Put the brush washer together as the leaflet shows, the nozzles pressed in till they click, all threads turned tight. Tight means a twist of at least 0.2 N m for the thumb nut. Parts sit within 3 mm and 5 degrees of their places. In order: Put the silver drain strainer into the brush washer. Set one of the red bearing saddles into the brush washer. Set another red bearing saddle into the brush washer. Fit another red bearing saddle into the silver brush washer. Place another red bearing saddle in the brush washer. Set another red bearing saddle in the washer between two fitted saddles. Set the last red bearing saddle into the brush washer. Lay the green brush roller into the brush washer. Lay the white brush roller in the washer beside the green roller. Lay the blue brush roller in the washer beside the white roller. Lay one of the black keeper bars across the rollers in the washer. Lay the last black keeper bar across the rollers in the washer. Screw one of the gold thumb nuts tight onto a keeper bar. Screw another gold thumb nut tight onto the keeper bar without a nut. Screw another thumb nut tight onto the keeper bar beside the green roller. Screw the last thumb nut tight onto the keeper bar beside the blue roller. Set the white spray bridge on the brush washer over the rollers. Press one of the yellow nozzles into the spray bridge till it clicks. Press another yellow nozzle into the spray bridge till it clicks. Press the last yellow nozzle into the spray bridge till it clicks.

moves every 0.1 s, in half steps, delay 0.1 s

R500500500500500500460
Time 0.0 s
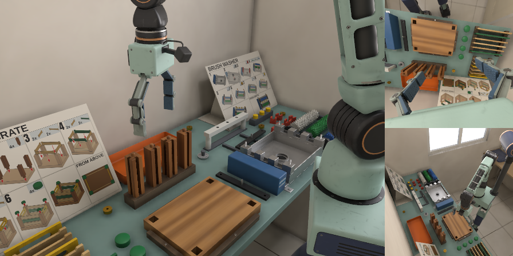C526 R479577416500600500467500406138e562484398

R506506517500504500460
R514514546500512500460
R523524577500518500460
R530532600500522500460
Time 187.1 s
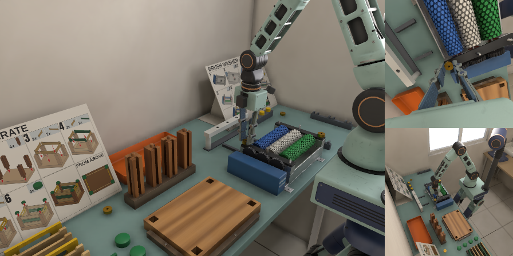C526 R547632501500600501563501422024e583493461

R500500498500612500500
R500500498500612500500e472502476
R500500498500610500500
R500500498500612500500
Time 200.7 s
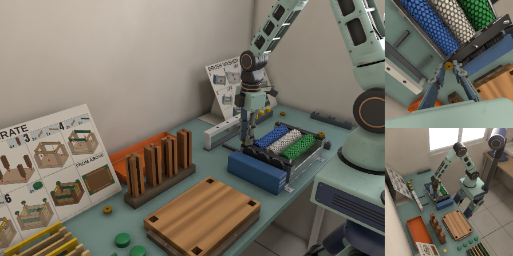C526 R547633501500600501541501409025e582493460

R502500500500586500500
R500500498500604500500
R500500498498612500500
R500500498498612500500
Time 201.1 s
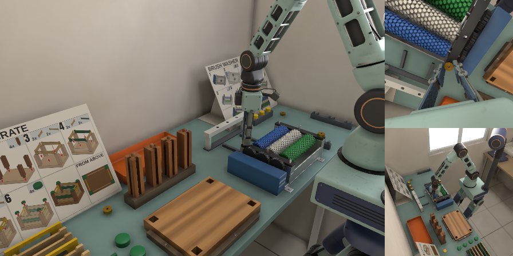C526 R547633501500600501500501400026e579493457

R500500498500614500500
R500500498500604500500
R500500498500586500500e475506479
R500500500500550500500
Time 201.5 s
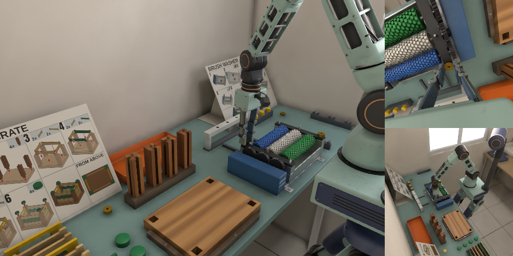C526 R547633501500600500419500441025e574494453

hold
hold
R500500500500542502500
R500500500500584502500
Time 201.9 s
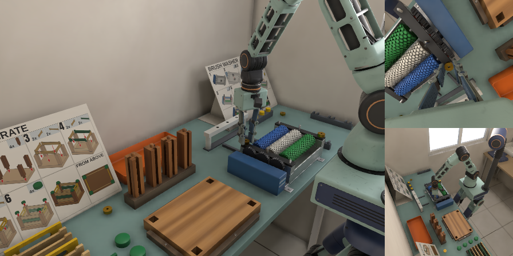C526 R547633501500600500408500460025e572495451

R500500500500604500500
R500500502500612500500
R500500502500614500500
R502502500500614500500
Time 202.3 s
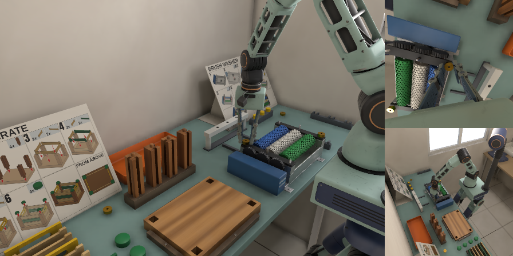C526 R547633501499600500405499531026e567496447

R502502500500604500500
R502502500500586500500
R500500498500550500500e480510482
hold
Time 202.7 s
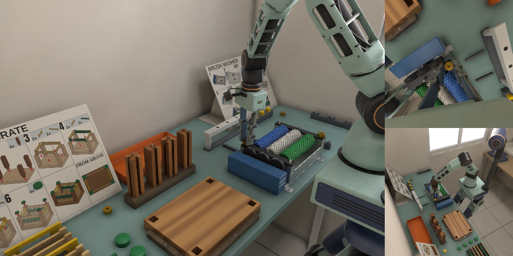C526 R547633501499600500447499585025e561499442

hold
R502500500500542500500
R502500498500584500500
R500500498500604500500
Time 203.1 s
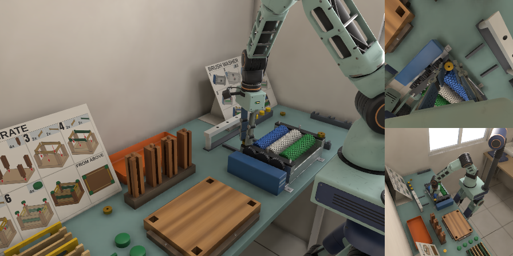C526 R547633501500600501472499596026e559500440

R500502498500612500500
R500502498500616502500
R500502498500614502500
R500500498500604500500
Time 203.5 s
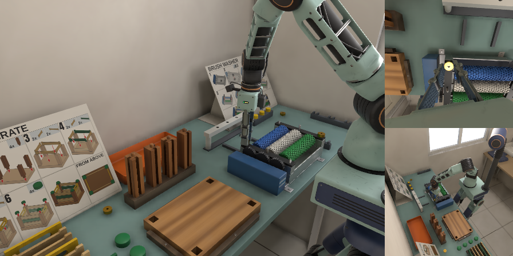C526 R547633501500600501551500586027e552505434

R500500500500588500500
R498500500500550500500
R500502500500518500500
hold
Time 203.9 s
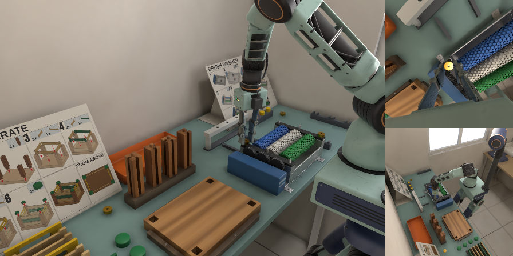C526 R547633501500600500591500541025e546510431

hold
R500500500500518500500e490512492
R500500500500536500500
R500502500500542500500
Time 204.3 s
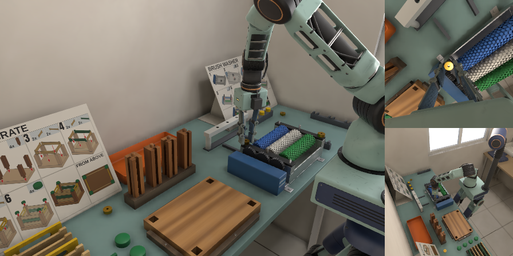C526 R547633501500600500592500539025e546511430

R500502500500540500500
R500500500500524500500
hold
R500500500500502500500
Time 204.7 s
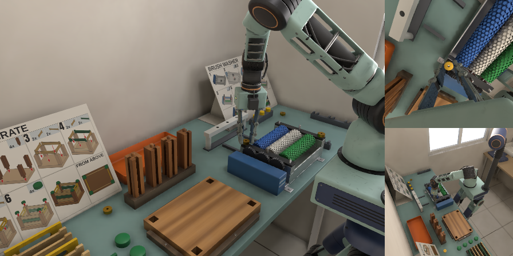C526 R547633501500600500599500511026e543513428

hold
R500500500500502500510
hold
R500500500500500500500
hold
